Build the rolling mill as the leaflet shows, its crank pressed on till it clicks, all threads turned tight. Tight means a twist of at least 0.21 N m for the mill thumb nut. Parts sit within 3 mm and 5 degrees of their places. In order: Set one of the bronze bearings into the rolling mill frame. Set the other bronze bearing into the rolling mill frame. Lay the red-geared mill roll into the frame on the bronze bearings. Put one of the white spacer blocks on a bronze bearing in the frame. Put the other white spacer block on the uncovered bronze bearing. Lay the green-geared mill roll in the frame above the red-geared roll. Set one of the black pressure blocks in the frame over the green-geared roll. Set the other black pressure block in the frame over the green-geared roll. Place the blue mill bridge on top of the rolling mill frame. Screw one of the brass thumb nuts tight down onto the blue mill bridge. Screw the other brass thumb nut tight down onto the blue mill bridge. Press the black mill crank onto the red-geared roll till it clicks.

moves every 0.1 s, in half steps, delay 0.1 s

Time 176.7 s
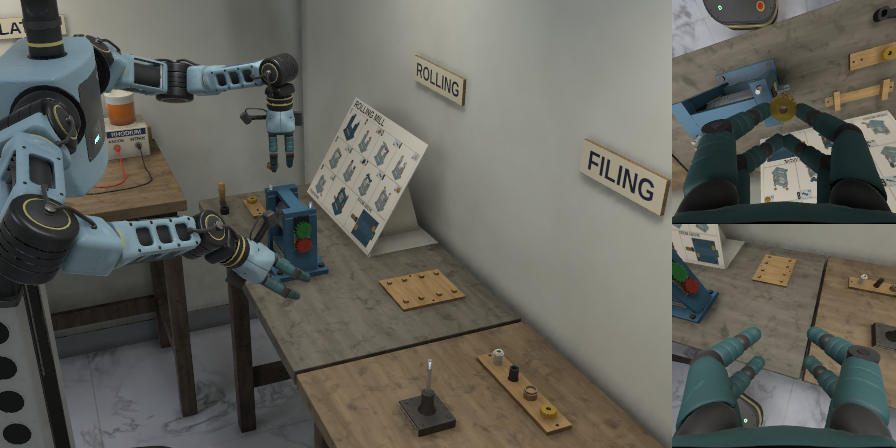C526 R475674558561564546560500420047t519469631i519532631m481531631r481469631e397612476 L467663673500600500483500599021t519517630i519480631m481494627r481505626e403624709

L504524482499482499500
hold
hold
hold
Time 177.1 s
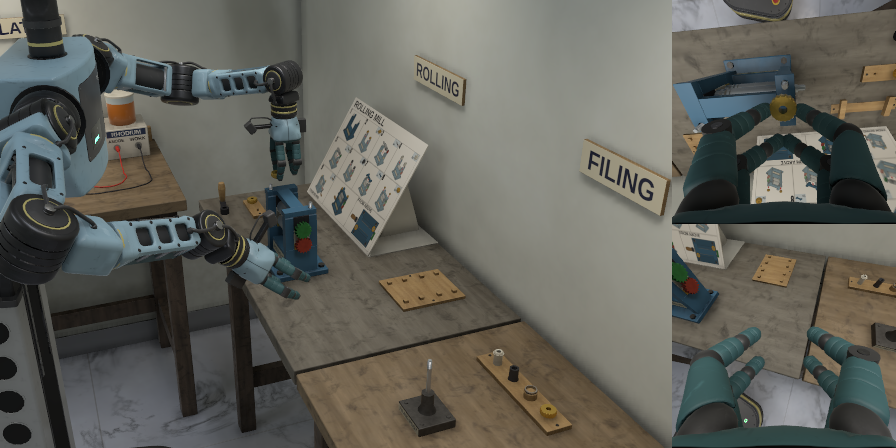C526 R475674558561564546560500420047t519469631i519532631m481531631r481469631e397612476 L468666669500600499473501596021t519517630i519481631m481494627r481505626e403626708

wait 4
L497500503
Lt500484494i500528487
hold
hold
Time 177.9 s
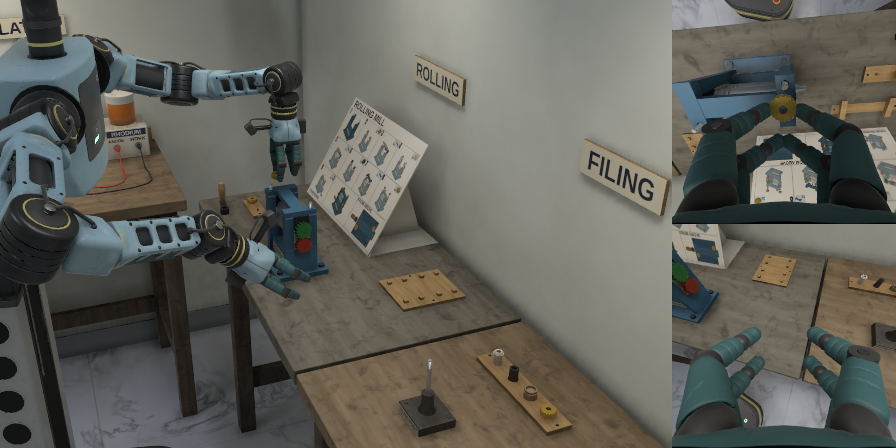C526 R475674558561564546560500420047t519469631i519532631m481531631r481469631e397612476 L468667670500600499473501596021t519518630i519481631m481494627r481505626e403626708

L487502499
L476506496
L472510497501500501500
L475512497
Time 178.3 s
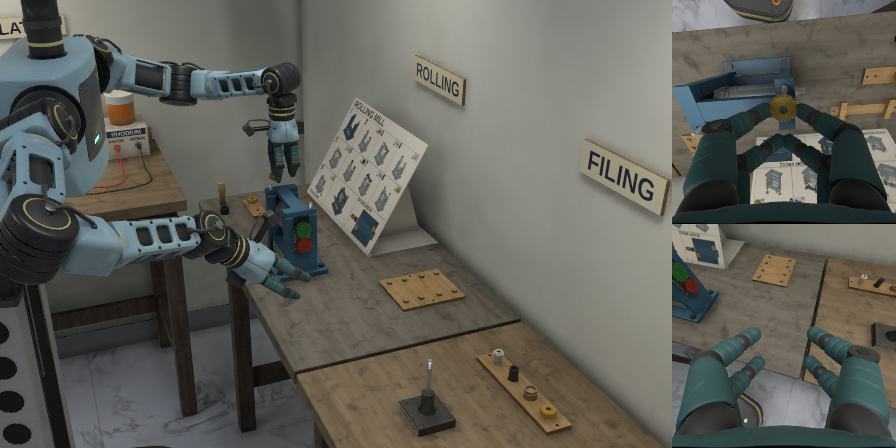C526 R475674558561564546560500420047t519469631i519532631m481531631r481469631e397612476 L466668669500600499473501596021t519518630i519481631m481494627r481505626e402626709

L484514499
L490518499
L496520499
L497520500
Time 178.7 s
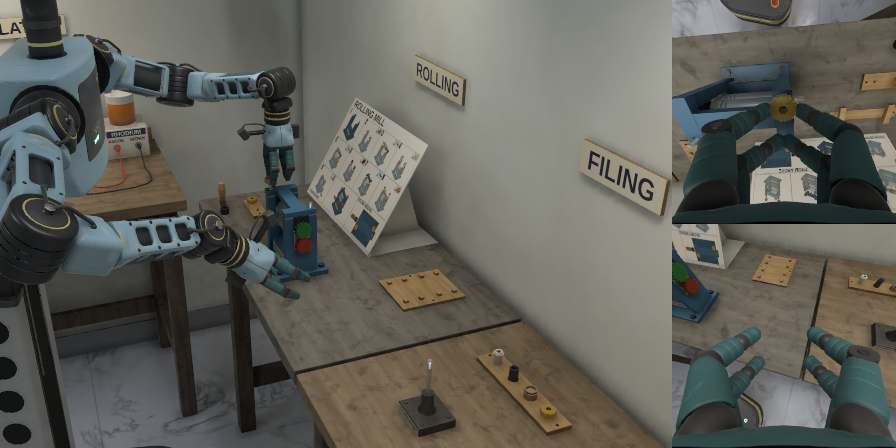C526 R475674558561564546560500420047t519469631i519532631m481531631r481469631e397612476 L464670669500600500473500596021t519518630i519481631m481494627r481505626e401627709

hold
hold
hold
L496502501
hold
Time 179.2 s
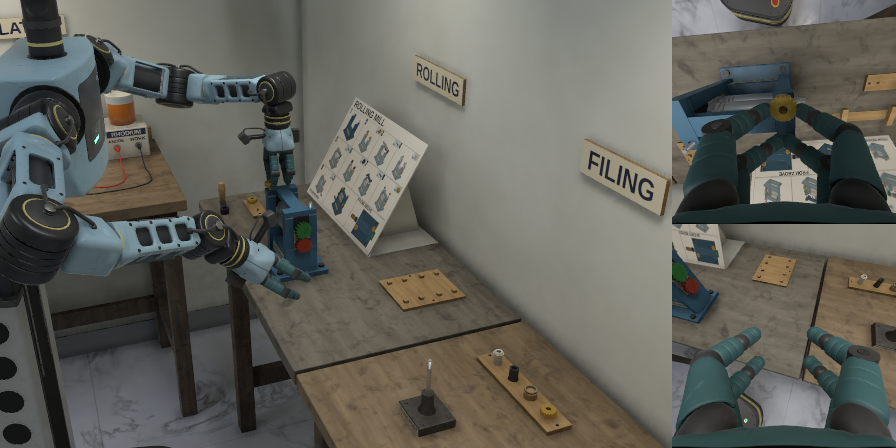C526 R475674558561564546560500420047t519469631i519532631m481531631r481469631e397612476 L464672669499600500473500596021t518518630i519481631m481494627r481505626e400627709

hold
L496502493501546499500
L496502484501592499500
L493502479501632499500
L489502477500648500500
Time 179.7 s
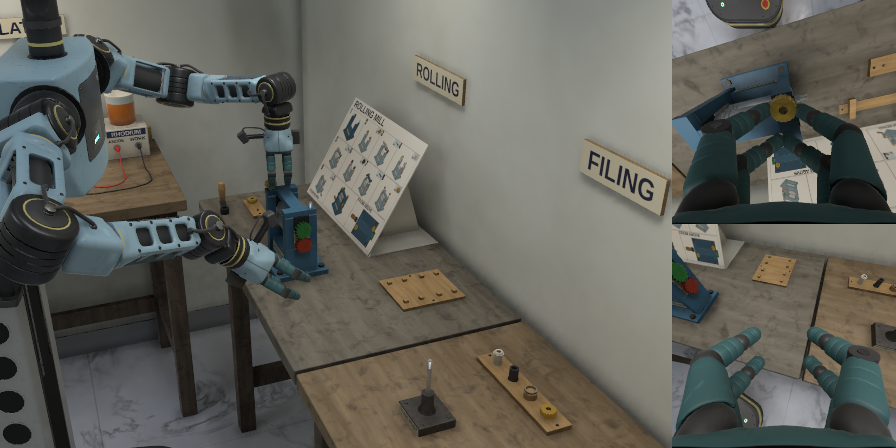C526 R475674558561564546560500420047t519469631i519532631m481531631r481469631e397612476 L465672667500600500507500600021t518518630i519481631m481494627r481505626e401627709

L483502477500654500500
L479502482500656500500
L475502486500656500500
L472502489500656500500
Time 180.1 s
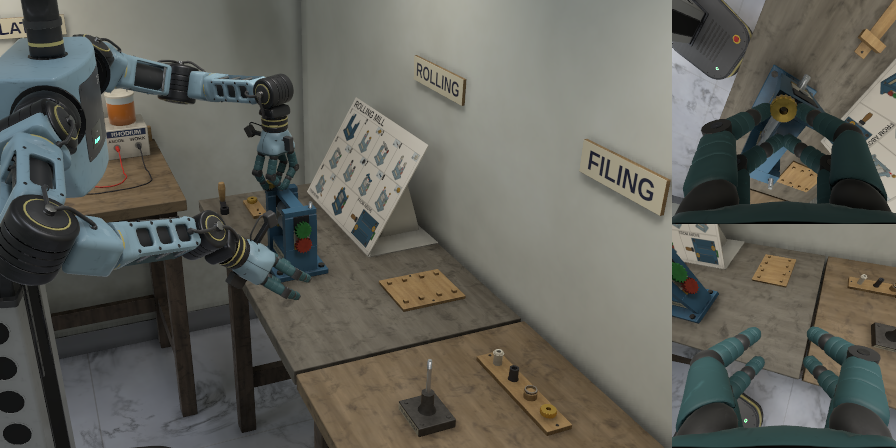C526 R475674558561564546560500420047t519469631i519532631m481531631r481469631e397612476 L463672663500600500578500563021t518518631i519481631m481494627r481505626e402625710

L470502496500656500500
L467504501500658500500
L469504508500658500500
L470504513500656500500
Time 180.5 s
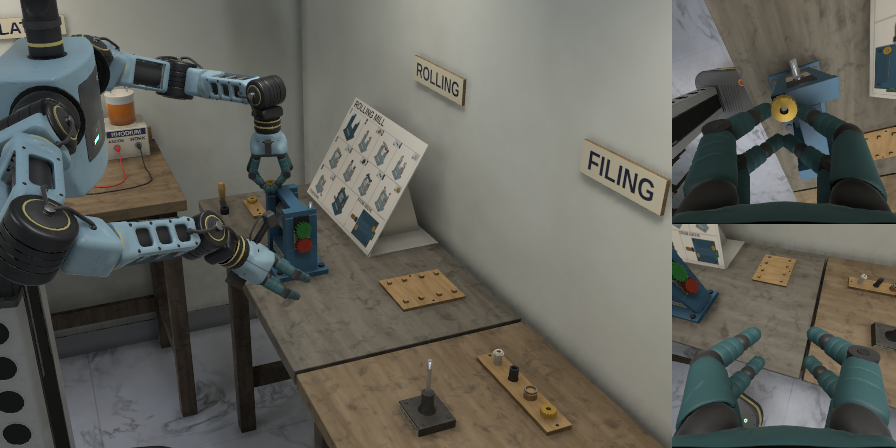C526 R475674557561564546560500420047t519469631i519532631m481531631r481469631e397612476 L459672662501600500599500484021t518518631i519481631m481494627r481505626e400622712

L473504518500656500500
L477502523501656501500
L482502527501656501500
L486502528500656503500
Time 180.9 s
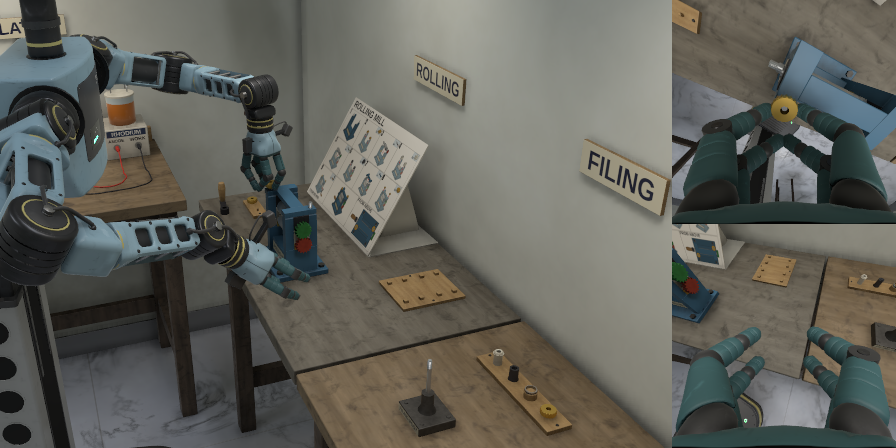C526 R475674558561564546560500420047t519469631i519532631m481531631r481469631e397612476 L455672664501600501555500417021t518519631i519482630m481494627r481505626e397620715

L491504531500656503500
L497504531499656501500
L503504531500656500500
L508502528500656500500
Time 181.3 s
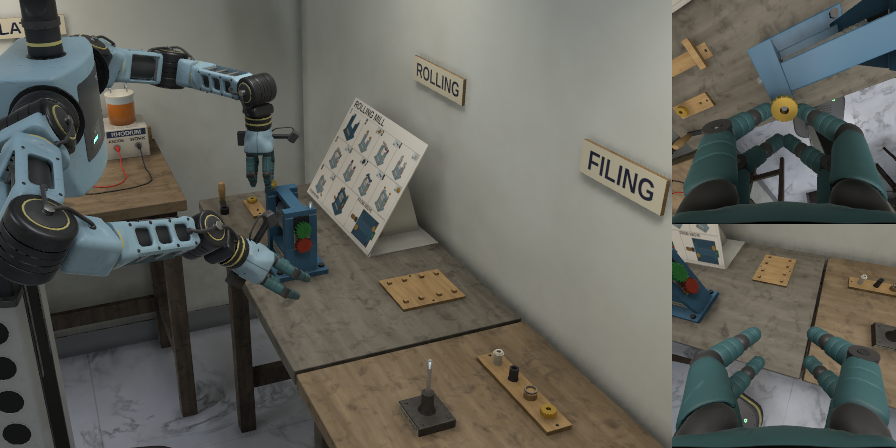C526 R475674558561564546560500420047t519469631i519532631m481531631r481469631e397612476 L454672668500600500476500403021t518519631i519482630m481494627r481505626e395617717

L514502526500656500500
L518502521501656501500
L521504516501656501500
L523502511500656500500
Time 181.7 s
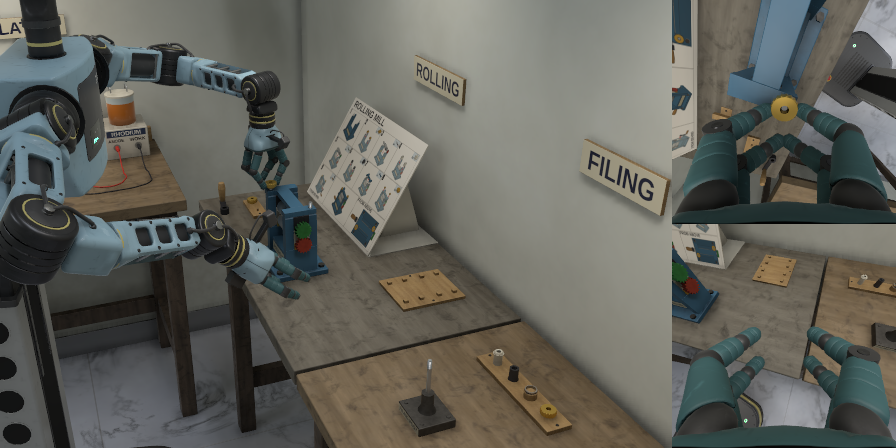C526 R475674558561564546560500420047t519469631i519532631m481531631r481469631e397612476 L457672672500600500412500452021t519518631i519482630m481494627r481505626e395616717

L524504504500656500500
L521502499500650500500
L516502496501612499500
hold
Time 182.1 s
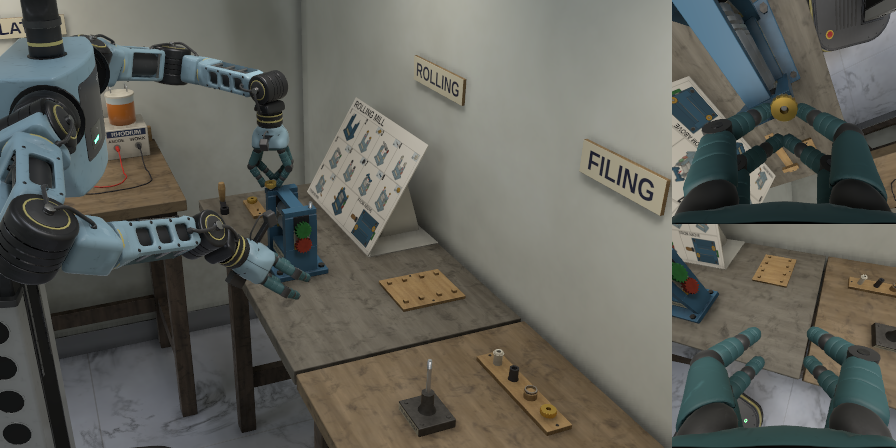C526 R475674558561564546560500420047t519469631i519532631m481531631r481469631e397612476 L461672672500600500404500528021t519518631i519482631m481494627r481505626e398615716

hold
hold
hold
hold
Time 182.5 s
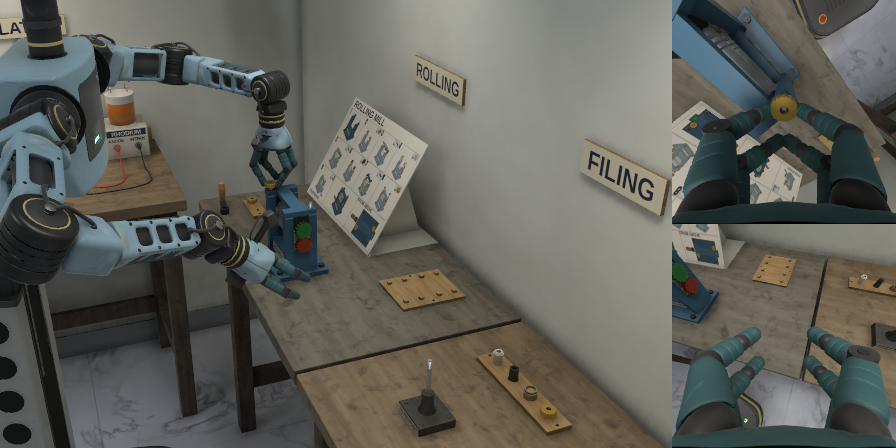C526 R475674558561564546560500420047t519469631i519532631m481531631r481469631e397612476 L462672672501600500408501539021t519518631i519482631m481494627r481505626e398615716

L494500497t500487496i500521492m500509496r500491496
L492498497501494501500t500495499i500507498m500503499r500497499
L486496500501460501500t500501500i500499500m500499500r500501500
L480498503501418501500t500503500i500497500m500497500r500503500e491498506
L476498501500384500500t500505500i500497500m500496500r500504500e490494507
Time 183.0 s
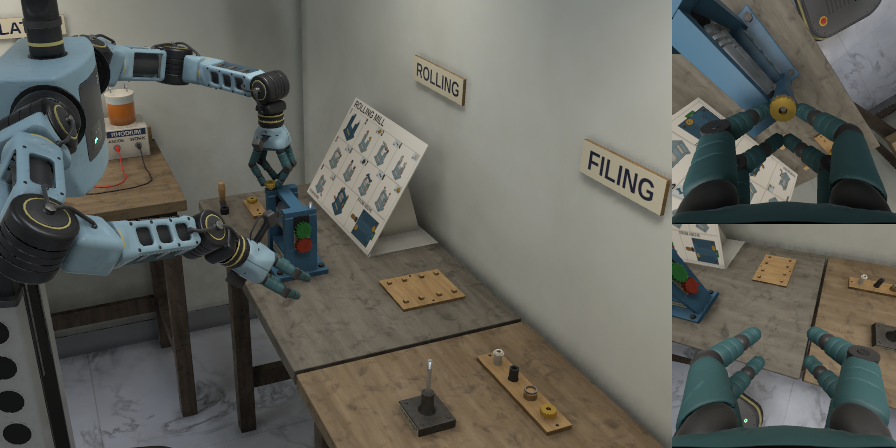C526 R475674558561564546560500420047t519469631i519532631m481531631r481469631e397612476 L460672672500600500403500524025t518520631i519478631m481492627r481507627e398615716

L473498498500368500500e487498507
L476498496500362500500t500501500i500499499
L477500491500360500500
L479500487500358500500
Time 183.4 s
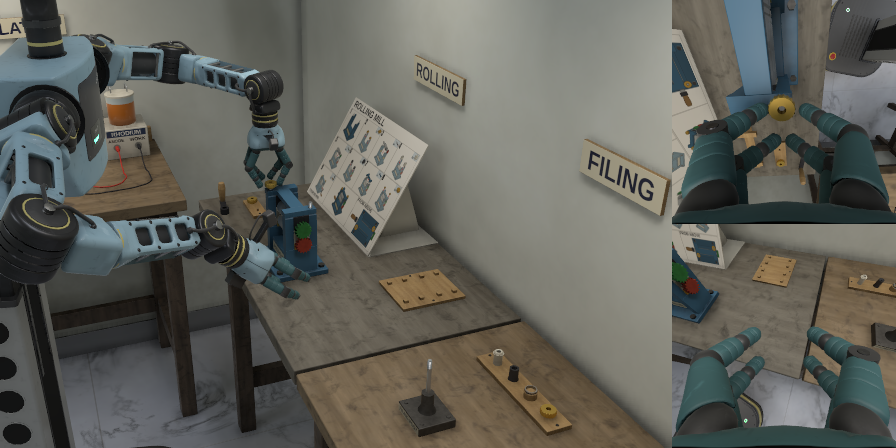C526 R475674558561564546560500420047t519469631i519532631m481531631r481469631e397612476 L457672671500600500411500454030t518523631i519476631m481489627r481510627e396615717

L482500484500358500500i500501500m500493502r500508502
L485500482500358500500m500491503r500510503
L489500480501364499500t500501500m500490503r500511503
L493498484501400499500m500493502
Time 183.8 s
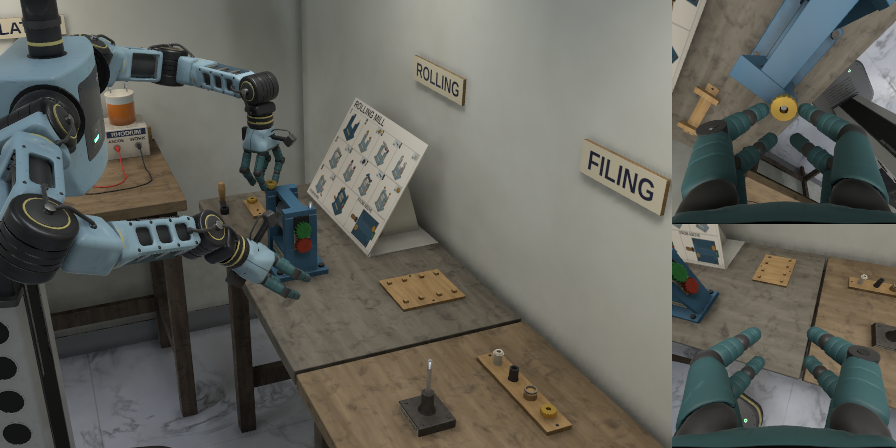C526 R475674558561564546560500420047t519469631i519532631m481531631r481469631e397612476 L454672669499600500467500406029t518522631i519477631m481482630r481518629e395617717

Lm500495501r500505501
Lm500497501r500503501
L499500499
hold
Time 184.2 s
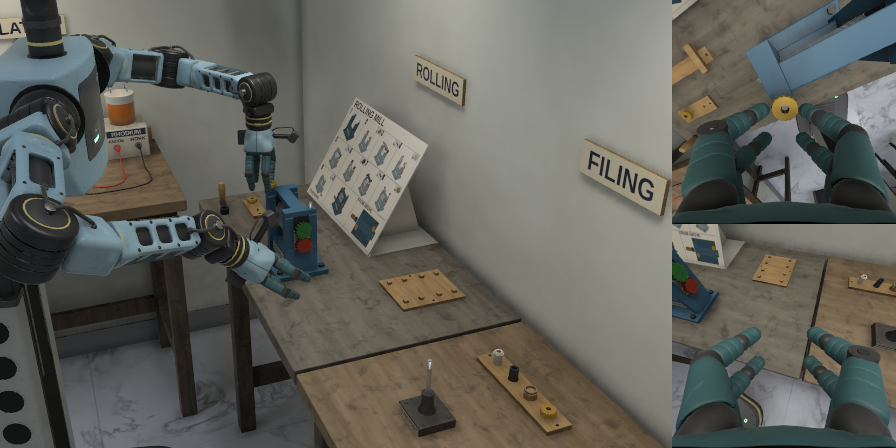C526 R475674558561564546560500420047t519469631i519532631m481531631r481469631e397612476 L454672668500600501491501400030t518523631i519477631m481478631r481522631e396617717

hold
L499496493499458499500
L501494487499416499500
L504494482499382499500
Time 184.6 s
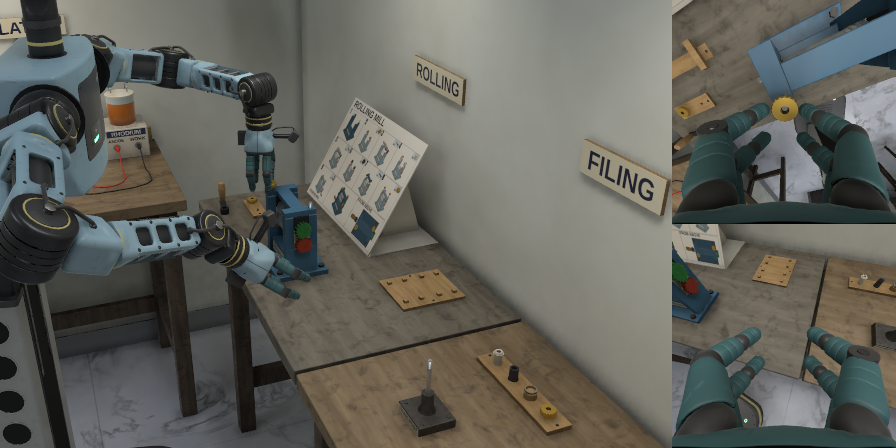C526 R475674558561564546560500420047t519469631i519532631m481531631r481469631e397612476 L454672667500600500508500400030t518523631i519477631m481477631r481523631e396618716

L507498479497368500500
L510500479499364501500
L513500482500362500500
L514498486500362500500
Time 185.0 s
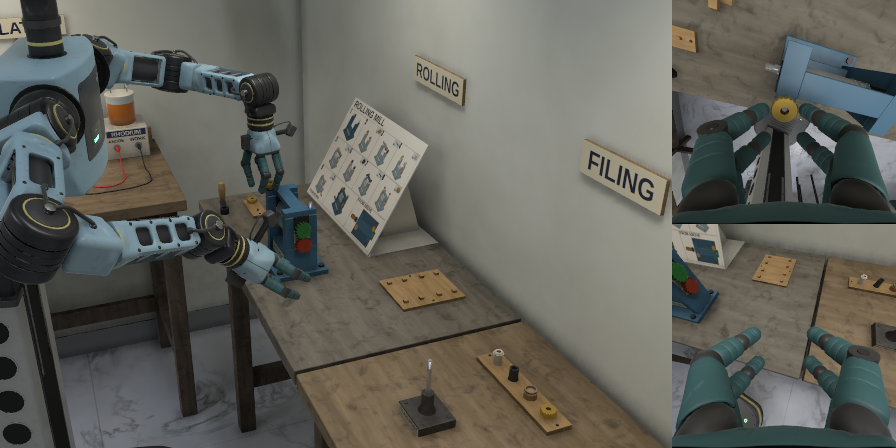C526 R475674558561564546560500420047t519469631i519532631m481531631r481469631e397612476 L456672664500600499571500430030t518523631i519477631m481477631r481523631e398620714

L518498490500362500500e518510485
L520500494500362500500e517508486
L518500499500368500500
L513500501500402500500
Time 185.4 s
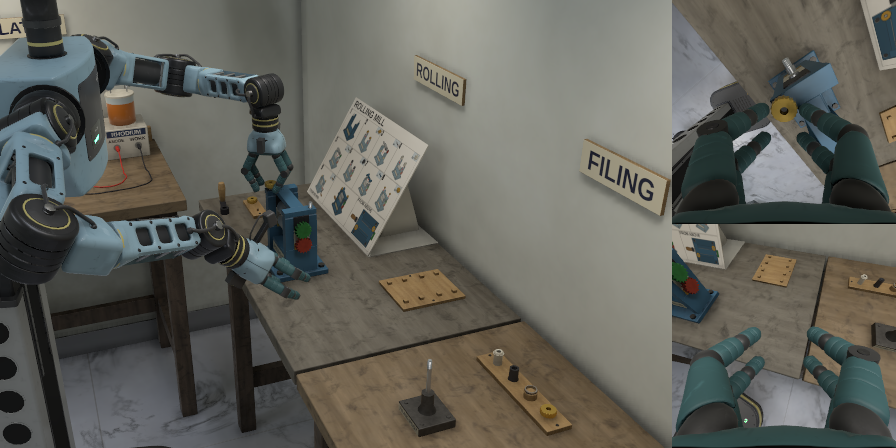C526 R475674558561564546560500420047t519469631i519532631m481531631r481469631e397612476 L459671662500600500600500496030t518523631i519477631m481477631r481523631e401622712

L507498501500442500500
hold
hold
hold
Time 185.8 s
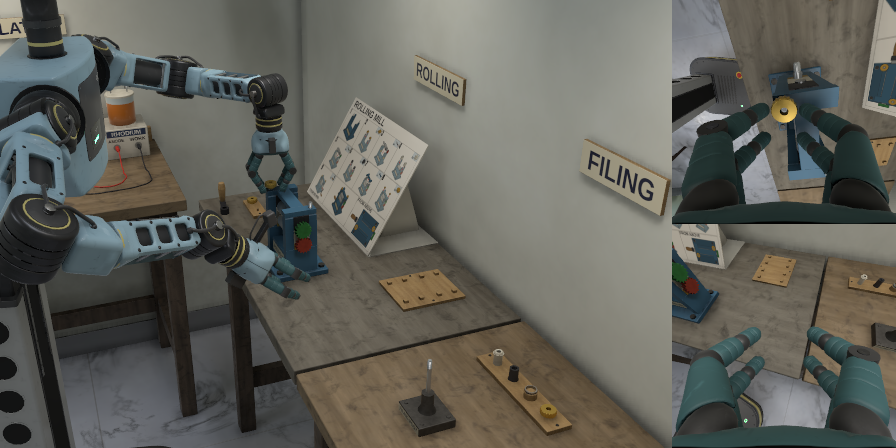C526 R475674558561564546560500420047t519469631i519532631m481531631r481469631e397612476 L460671663500600500598500521030t518523631i519477631m481477631r481523631e401622711

hold
L504500501500458500500
L510500504500418500500
L514500509500382500500
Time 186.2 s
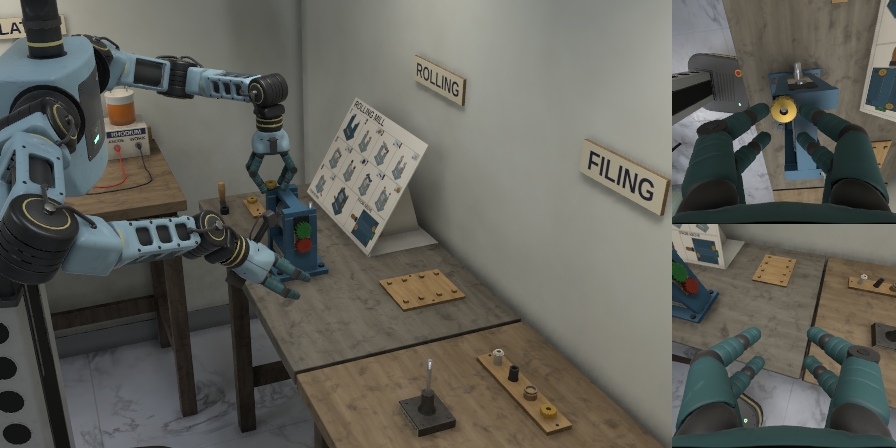C526 R475674558561564546560500420047t519469631i519532631m481531631r481469631e397612476 L461671663500600500593500536030t518523631i519477631m481477631r481523631e401623711

L516500513500368500500
L514500517500362500500
L511500520500362500500
L507500521500362500500
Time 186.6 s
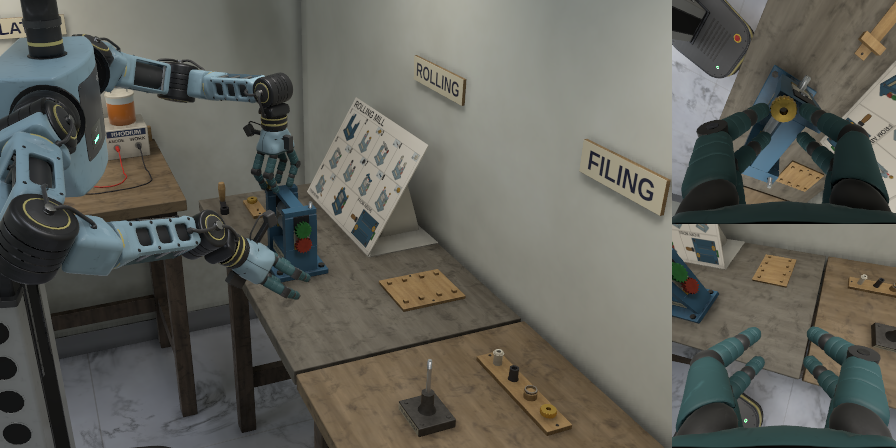C526 R475674558561564546560500420047t519469631i519532631m481531631r481469631e397612476 L464672665500600500547500588030t518523631i519477631m481477631r481523631e402625710

L503498523500362500500
L497498523500360500500
L491498523500366500500
L491500517500402500500
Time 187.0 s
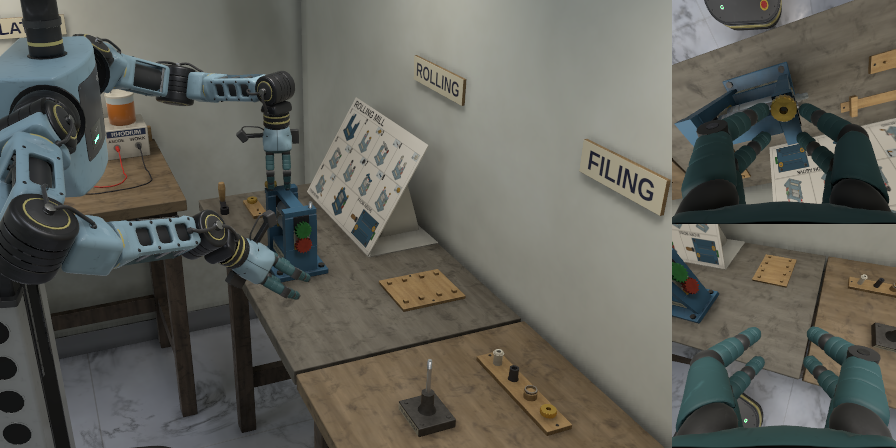C526 R475674558561564546560500420047t519469631i519532631m481531631r481469631e397612476 L464671668500600500475500597030t518523631i519477631m481477631r481523631e400627710

L493500510500442500500
hold
hold
hold
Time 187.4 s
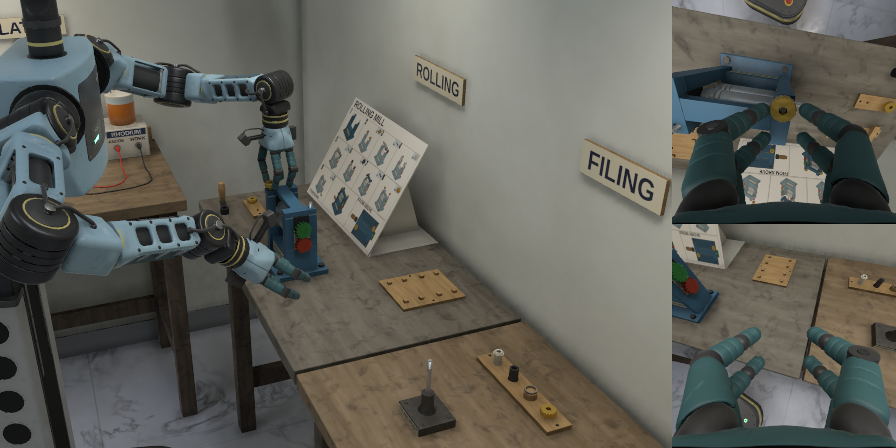C526 R475674558561564546560500420047t519469631i519532631m481531631r481469631e397612476 L463672670500600500451500587030t518523631i519477631m481477631r481523631e399627710

hold
Lt500495500i500505500m500505500r500496500
L499498499501502501500t500490500i500509500
Lt500495500i500504500m500505500r500496500
L499500499500510500500t500501500i500498500m500505500r500496500
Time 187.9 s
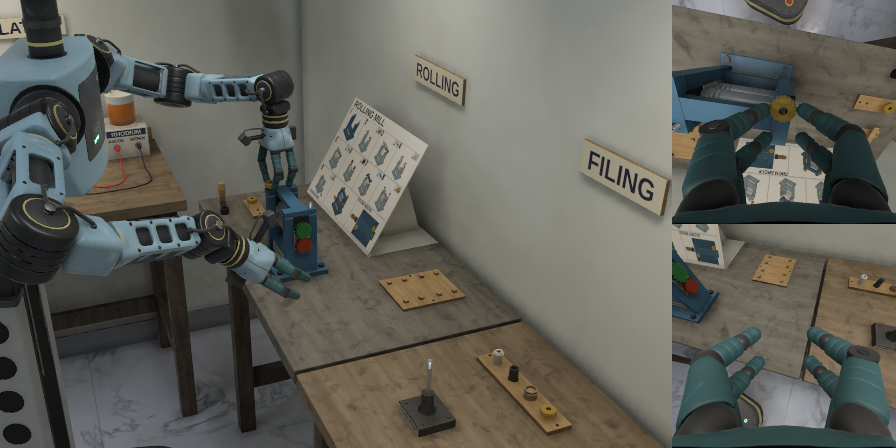C526 R475674558561564546560500420047t519469631i519532631m481531631r481469631e397612476 L464671669500600500451500587023t518519631i519479631m481481631r481520631e400627710

L501500493500548500500m500505500r500496500
L503500486500594500500r500496500
L504498479500632500500t500496499i500506499m500504499r500496499
L500498475500650500500t500487496i500519494m500515493r500485494
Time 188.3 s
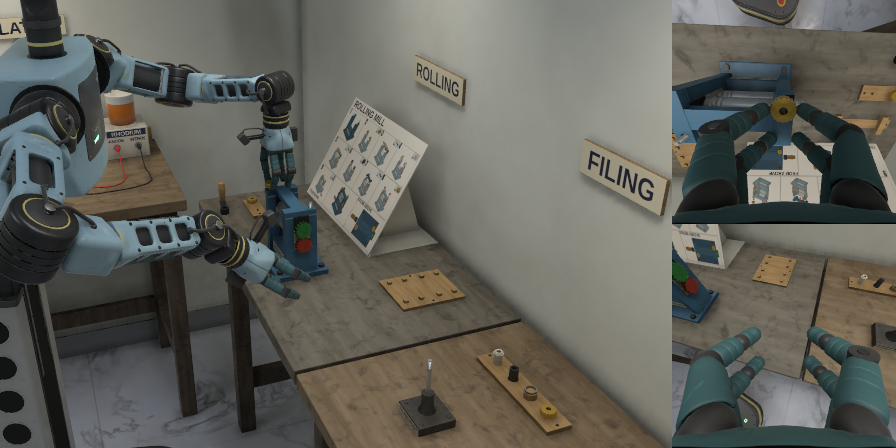C526 R475674558561564546560500420047t519469631i519532631m481531631r481469631e397612476 L464672668500600500478500597027t518521631i519477631m481486631r481516631e401626709

L493500473500658500500t500480492i500530487m500525486r500475487
L487500476500660500500t500479490i500531484m500526484r500475485
L482500479500662500500t500478490i500532484m500520488r500480488
L476498482499662501500m500519489r500481489
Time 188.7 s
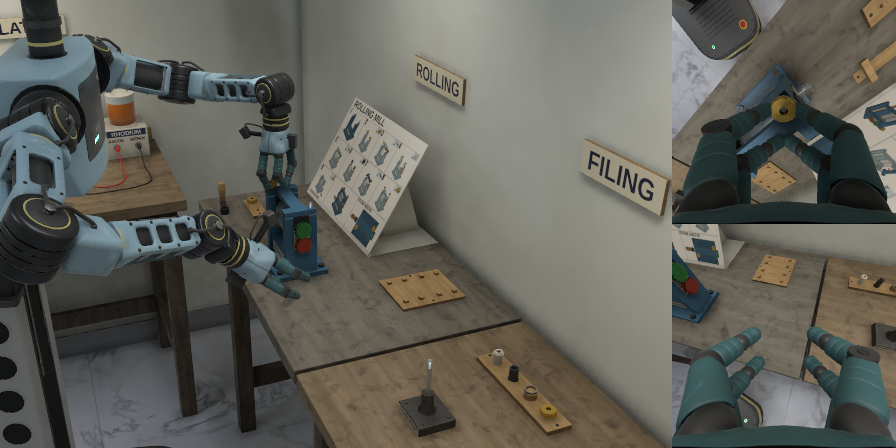C526 R475674558561564546560500420047t519469631i519532631m481531631r481469631e397612476 L463672664500600501557499582021t519518630i519481631m481496626r481506627e402624710

L473498487499662501500t500479491
L470498493499662501500
L469498497500662500500
L469498503500662500500
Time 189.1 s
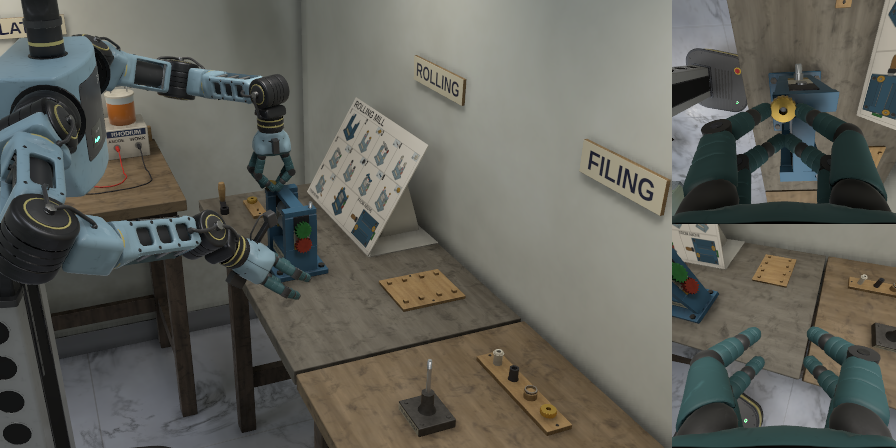C526 R475674558561564546560500420047t519469631i519532631m481531631r481469631e397612476 L460672662500600500600500509021t519518630i519481631m481496627r481506627e401622711

L470498510500662500500
L473498515499662501500
L476498521499662501500
L482498524500662500500
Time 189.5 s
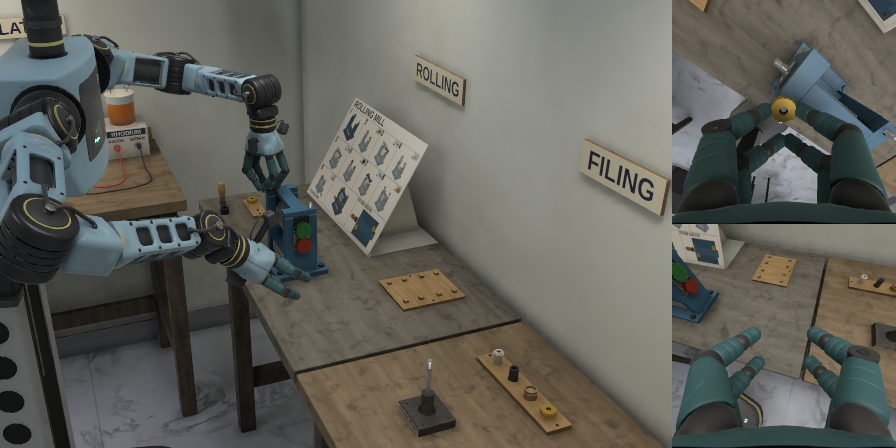C526 R475674558561564546560500420047t519469631i519532631m481531631r481469631e397612476 L456672663500600500571500430021t519518630i519481631m481496627r481506627e398619714

L487498527500662500500
L493498530500660500500
L498498530500660500500
L504498530500660500500
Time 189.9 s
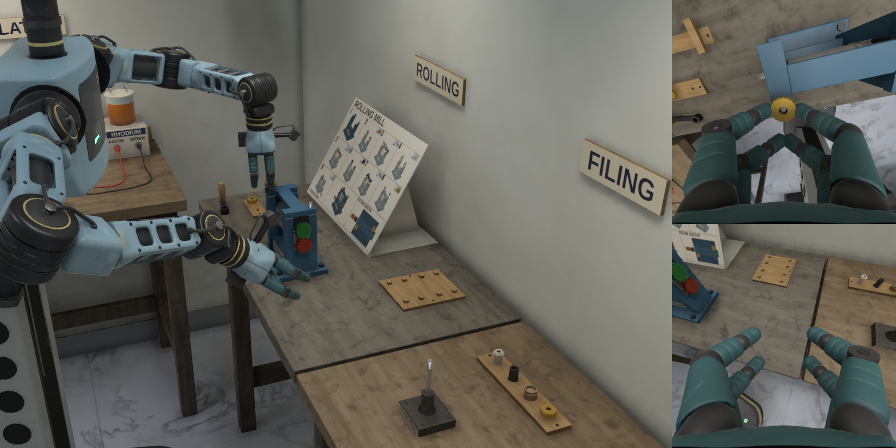C526 R475674558561564546560500420047t519469631i519532631m481531631r481469631e397612476 L455672667500600500492500400021t519518630i519481631m481496627r481506627e396617717

L510498527500662500500
L515498524500662500500
L521498518500662500500
L524498513500662500500
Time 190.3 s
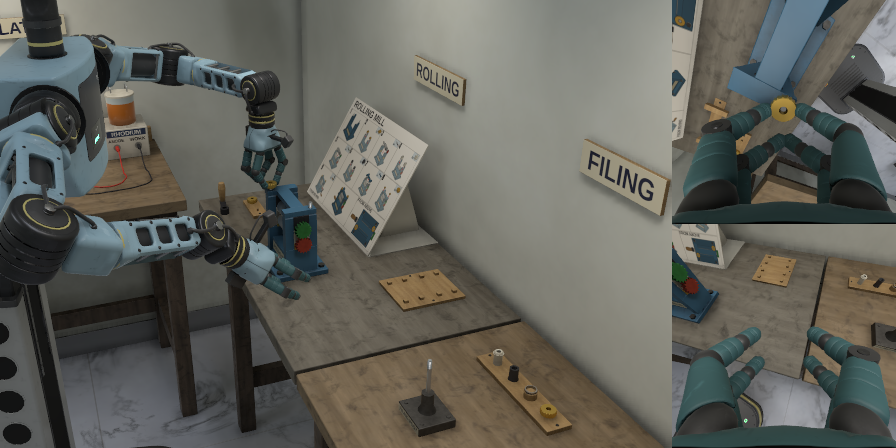C526 R475674558561564546560500420047t519469631i519532631m481531631r481469631e397612476 L456672671500600500419500441021t519518630i519481631m481496627r481506627e396615717

L525498506500662500500
L523498500500654500500
L517498497500614500500
L508498497500568500500
